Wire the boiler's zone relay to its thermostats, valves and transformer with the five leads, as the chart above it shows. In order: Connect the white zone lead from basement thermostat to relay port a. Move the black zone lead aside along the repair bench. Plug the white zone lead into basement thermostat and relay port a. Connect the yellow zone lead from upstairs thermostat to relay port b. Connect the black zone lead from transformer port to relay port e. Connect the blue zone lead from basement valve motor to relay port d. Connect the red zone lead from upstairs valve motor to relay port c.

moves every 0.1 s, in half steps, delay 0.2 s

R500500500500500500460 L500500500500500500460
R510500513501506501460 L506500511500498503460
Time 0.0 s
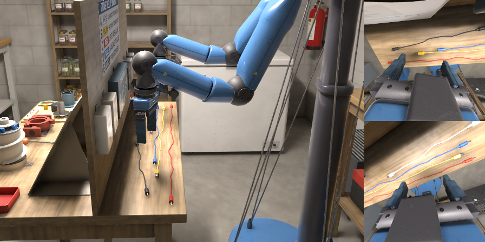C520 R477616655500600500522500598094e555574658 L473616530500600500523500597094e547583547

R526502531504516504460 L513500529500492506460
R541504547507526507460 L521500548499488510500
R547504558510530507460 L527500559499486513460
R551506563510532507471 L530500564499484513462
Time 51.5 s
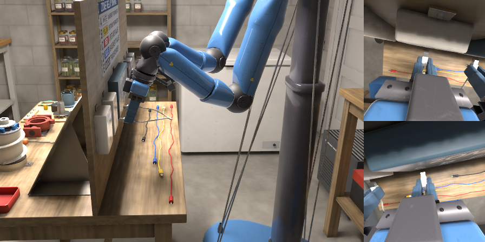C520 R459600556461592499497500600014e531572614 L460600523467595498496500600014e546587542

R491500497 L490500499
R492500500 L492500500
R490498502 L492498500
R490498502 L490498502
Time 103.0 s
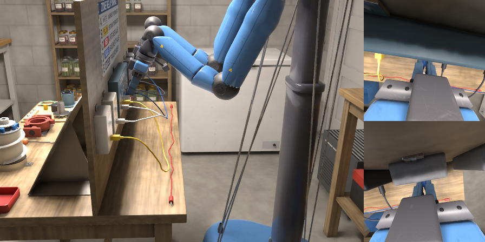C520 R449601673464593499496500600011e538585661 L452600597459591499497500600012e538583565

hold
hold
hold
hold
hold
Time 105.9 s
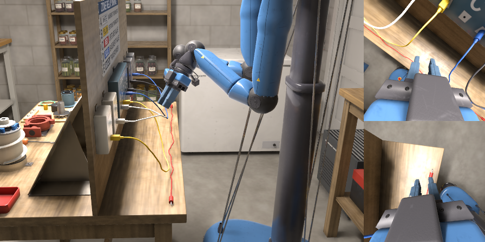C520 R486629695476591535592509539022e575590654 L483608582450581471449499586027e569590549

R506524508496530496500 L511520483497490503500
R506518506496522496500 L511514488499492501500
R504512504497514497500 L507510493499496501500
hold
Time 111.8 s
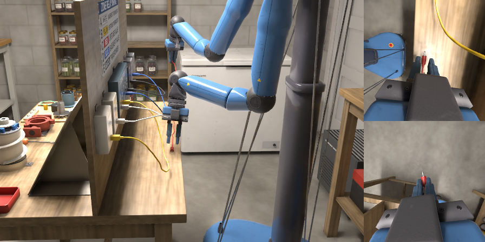C520 R487607774486594532592500538011e540577694 L493641572490593465401492506022e566590551

L500506500500500500500
hold
L501502499500500500479
hold
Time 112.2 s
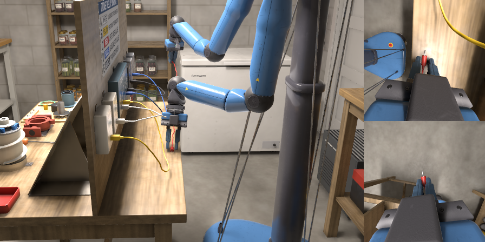C520 R487607774486594532592500538011e540577694 L492647573491593465400493507021e565590551

hold
hold
hold
hold
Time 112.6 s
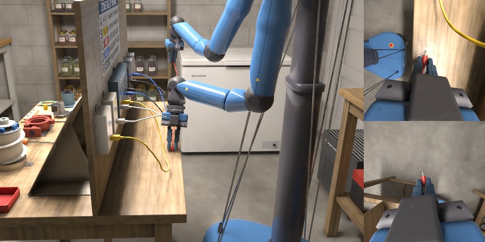C520 R487607774486594532592500538011e540577694 L492647573492593465400494507015e565590551

hold
hold
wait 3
R493498485500492500500 L499476501500506500500
R485496466500484500500 L499454504500512500500
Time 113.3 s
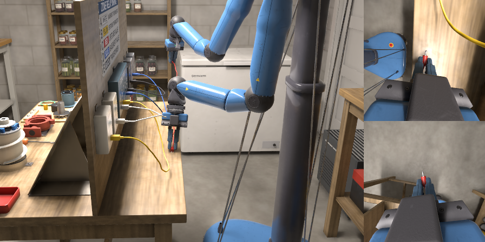C520 R487607774486594532592500538011e540577694 L492647573492593465400493507011e565590551

R479496452500476500500 L495452509500522500500
R476494444500472500500 L489458512499532499500
R475494440500470500500 L488462513499536499500
R473494441500470500500 L485462513499536499500
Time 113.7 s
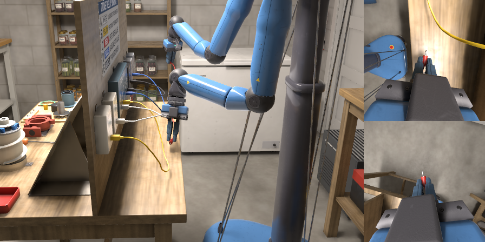C520 R484606766482594530586500551011e540579691 L491639574487593466402493519011e566590551

R475494440499468501500 L482464513499538499500
R475494440499468501500 L478464515499538499500
R475494440500470500500 L478464515499536499500
R473494438500470500500 L476464513500536500500
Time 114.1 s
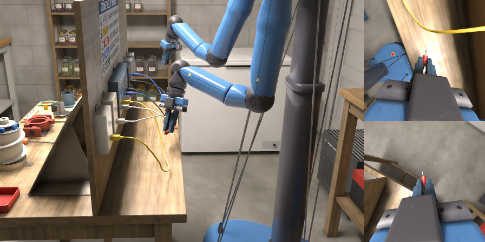C520 R478605753475593525572500570011e542582685 L488630577479593470412495546011e565590551

R473494438500468500500 L475464512499536501500
R475494440500468500500 L473464510497536500500
R475494440500470500500 L473466510499538499500
R475494440499470501500 L471466511499538499500
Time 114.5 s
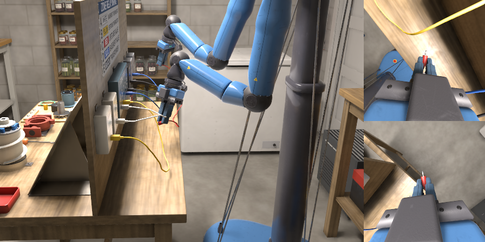C520 R472603739470593520553500584011e542584680 L482622580471593476428496569011e564590552

R475494440499468501500 L468464511499536499500
R475494440500468500500 L468462511499536499500
R476494438500470500500 L468462508499538499500
R475494437500470500500 L466464506499538499500
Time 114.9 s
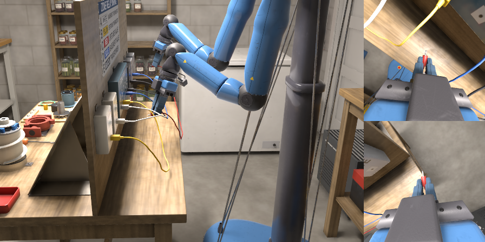C520 R467602726466593512532500595011e543585676 L475615583467593484450497587011e560590554

R476494438499470499500 L466462504499536499500
R476494441499470499500 L468462502499536499500
R475494448500474500500 L469462501499534499500
R475496460500480500500 L469466498499530499500
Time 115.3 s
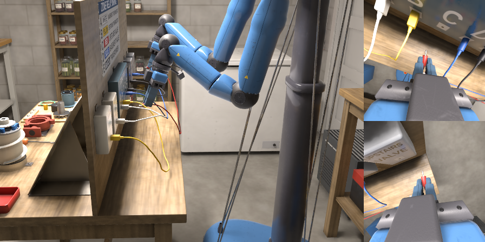C520 R462601712465593504510500600011e541585673 L468606584464593493477499597011e553589556

R473498477499488501500 L466478498500518500500
R473498491499494501500 L466490498500508500500
R480498498 L476496499
R490498499 L487498502
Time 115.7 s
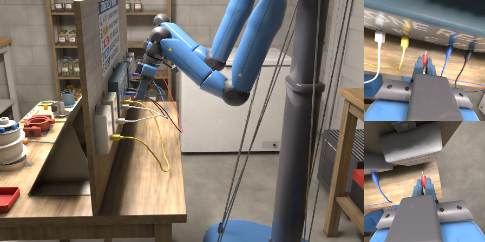C520 R456600705464593499497500600011e539584672 L461601584464593499495499600011e546587558

R497500500 L496498502
hold
hold
L501500499500502500500
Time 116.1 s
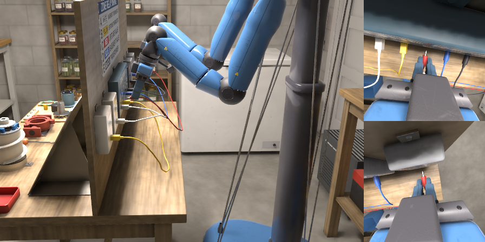C520 R454600705464593499496500600011e537583672 L458600584464593499495500600011e543586559

hold
L500500500
hold
hold
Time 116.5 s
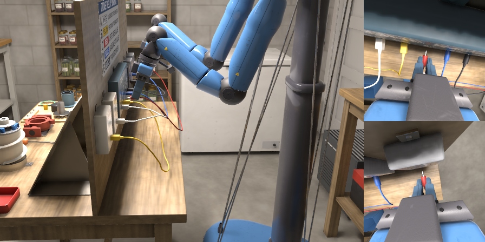C520 R454600705464593499496500600011e537583672 L458600583464593499496500600011e543586559

hold
L503500500
hold
L501498501
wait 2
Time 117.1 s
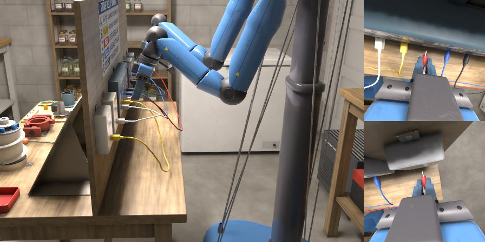C520 R454600705464593499496500600011e537583672 L458600584464593499496500600011e544586559

hold
R496498499 L497500500
R493498499 L492498500
R490498499 L490498499
R489500500 L490500499
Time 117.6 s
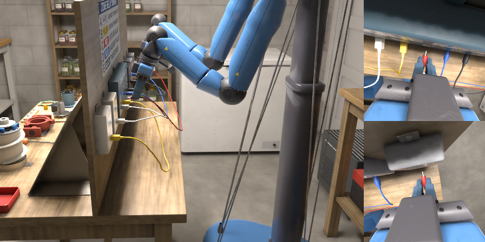C520 R454600705464593499496500600011e536583672 L458600584464593499496500600011e543586559

R490500499 L490500499
R490498499 L490498499
R490498499 L490498499
R489498500 L489498500
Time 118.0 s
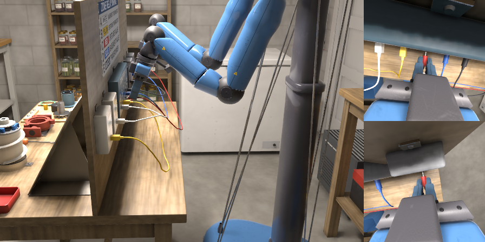C520 R451600705464593499496500600011e535583673 L456600584464593499496500600011e541585559

R486498500 L487498499
R483498500 L484500499
R483498500 L482500499
R483498500 L482500499
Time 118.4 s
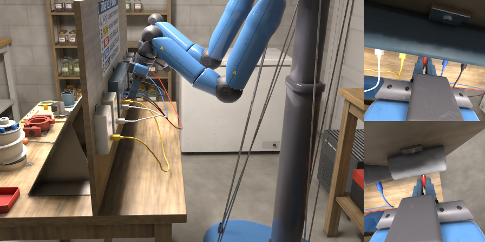C520 R450600704465594499496500600011e533582673 L455600584465594499496500600011e540585560

R479498502 L479500499
R475498501 L476500499
R472500501 L470500499
R469500501 L467500499
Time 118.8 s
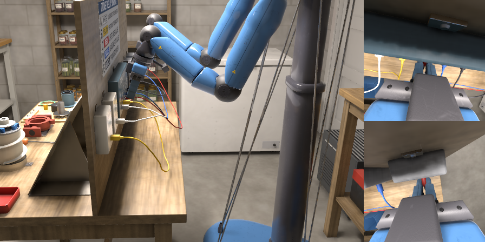C520 R449600704466594498496500600011e532581674 L454600584466594499496500600011e538584560

R492506500500500500500 L490506499500500500500 B500500500
R493502502501500501500
hold
hold
